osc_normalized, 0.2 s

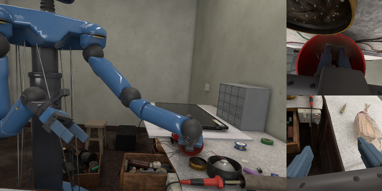R 503 9 154, 74 46 -49, 66 -65 38, 94. L 566 504 39, -49 62 -61, -78 -62 0, 16. Camera 1060 -143 382, -80 59 -15, 58 81 5

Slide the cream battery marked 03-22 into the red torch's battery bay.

[0.000, 0.000, 0.000, 0.000, 0.000, 0.000, -1.00, -0.014, 0.019, -0.009, 0.028, 0.022, -0.014, 0.67]
